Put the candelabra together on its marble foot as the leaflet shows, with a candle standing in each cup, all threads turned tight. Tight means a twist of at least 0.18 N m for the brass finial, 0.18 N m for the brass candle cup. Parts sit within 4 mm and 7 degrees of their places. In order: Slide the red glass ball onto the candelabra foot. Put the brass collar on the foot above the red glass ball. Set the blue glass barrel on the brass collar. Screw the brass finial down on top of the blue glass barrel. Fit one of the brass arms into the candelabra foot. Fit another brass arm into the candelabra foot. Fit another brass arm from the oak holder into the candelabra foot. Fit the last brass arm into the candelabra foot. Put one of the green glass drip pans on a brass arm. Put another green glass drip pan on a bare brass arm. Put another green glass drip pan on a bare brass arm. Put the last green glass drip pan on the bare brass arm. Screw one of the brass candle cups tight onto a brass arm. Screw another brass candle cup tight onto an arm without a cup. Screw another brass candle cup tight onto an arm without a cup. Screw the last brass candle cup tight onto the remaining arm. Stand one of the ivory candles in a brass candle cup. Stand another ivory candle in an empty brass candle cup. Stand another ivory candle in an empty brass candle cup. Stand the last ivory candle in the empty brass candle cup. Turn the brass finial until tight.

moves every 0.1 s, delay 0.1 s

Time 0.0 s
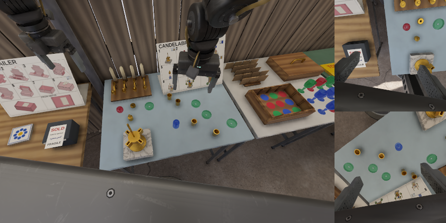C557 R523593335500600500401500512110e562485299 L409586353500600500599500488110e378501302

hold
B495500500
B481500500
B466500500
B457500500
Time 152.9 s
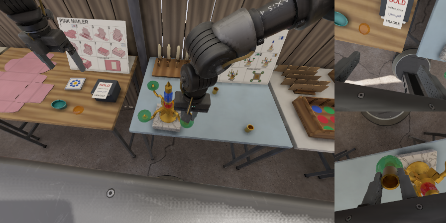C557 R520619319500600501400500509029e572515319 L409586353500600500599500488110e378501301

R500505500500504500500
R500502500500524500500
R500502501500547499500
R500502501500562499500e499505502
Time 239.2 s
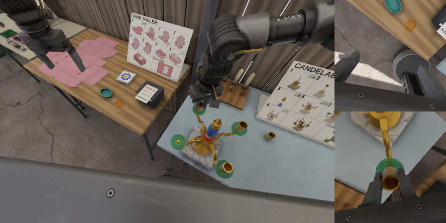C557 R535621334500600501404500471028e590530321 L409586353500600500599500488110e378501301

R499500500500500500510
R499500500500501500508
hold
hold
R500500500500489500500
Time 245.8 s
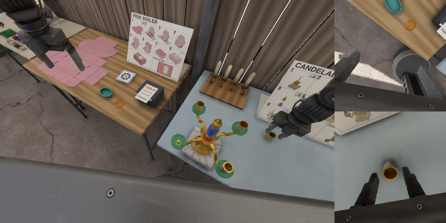C557 R624653317500600500583500444045e651551273 L409585353500600500599500488110e378501301

R500516500500500500460e499514501
R499508500500500500460
R500503500500500500460
R500500500500500500465
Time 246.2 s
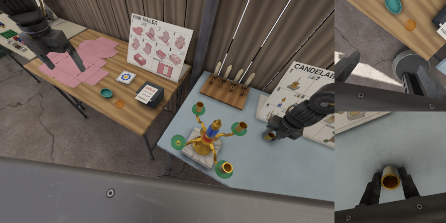C557 R624659317500600500583500444029e651556274 L409587353500600500599500488110e377501302

hold
hold
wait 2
R499486500500490500500
R499472500500479500500
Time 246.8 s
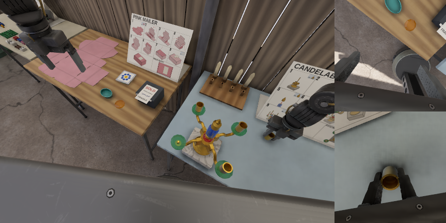C557 R624659317500600500583500445029e651555274 L409587353500600500599500488110e377501302

R496454501501467500500
R493445500500459500500
R485440501500455500500
R478442501499453500500e495469504
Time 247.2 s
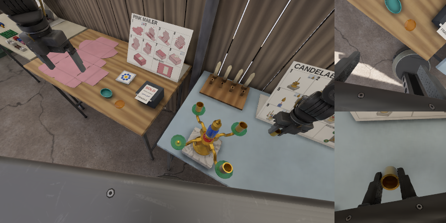C557 R623642317500600501599500486029e653546270 L409587353500600500599500488110e377501302

R468447503499453500500e489461512
R461452504499452500500e483458519
R453460504499453500500
R447466504499453500500
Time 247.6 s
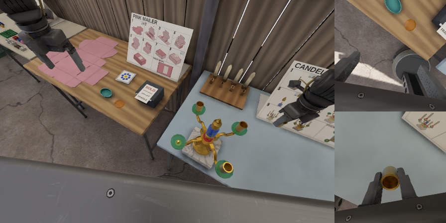C557 R610621318500600501589500546029e647531276 L409586353500600500599500488110e377501301

R443475505500453500500e468468535
R442480506500454500500e464466535
R440483505500453500500e459470536
R439484505500454500500e458477535
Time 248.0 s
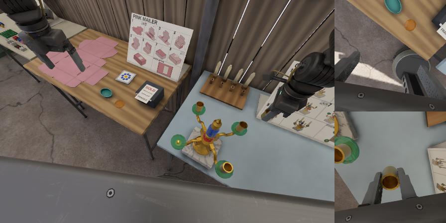C557 R589612320501600501545499589029e634520290 L409586353500600500599500488110e377501302

R439484505500454501500e456480533
R439484505500454501500e453481531
R439485505500453500500e451482529
R439486504500454500500e449484526
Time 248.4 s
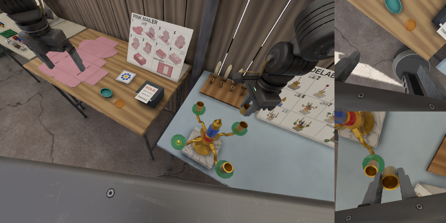C557 R566606322500600501485499599029e616512302 L409586353500600500599500488110e377501302

R439488501500454500500e448486523
R439491496499454500500e447488521
R440495490500453500500e446491519
R441500484500453501500e446495516
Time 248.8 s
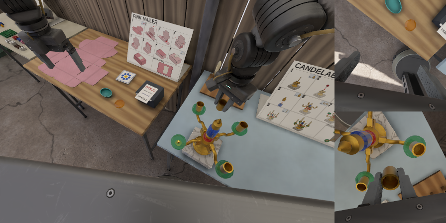C557 R542602322500600500430500572029e595507310 L409586353500600500599500488110e378501301

R443507478500454501500e446499514
R447512472500454500500e445502513
R452516467500454500500e446507512
R458518465500456500500e449508509
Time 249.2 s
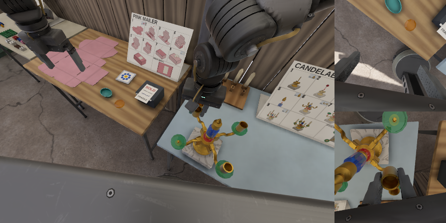C557 R521604313500600501402500518029e574507315 L409586353500600500599500488110e378501301

R469517470499465501500e460510506
R479514476499474501500e469508503
R490508487500486501500
hold
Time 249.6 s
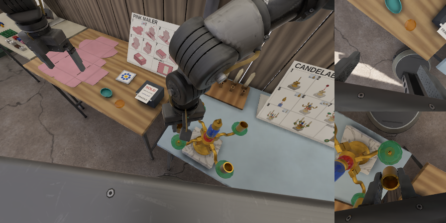C557 R510611302500600500403500474029e561510317 L409586353500600500599500488110e378501301

R500500500
R500499500500500500500
hold
R501503495
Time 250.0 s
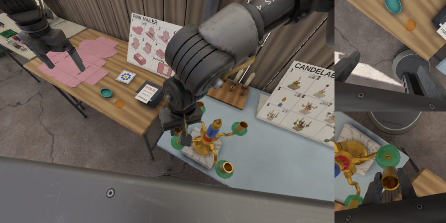C557 R509611301499600500404499472029e561510317 L409586353500600500599500488110e377501301

R504511488
R505516485
R504516489
R502514495
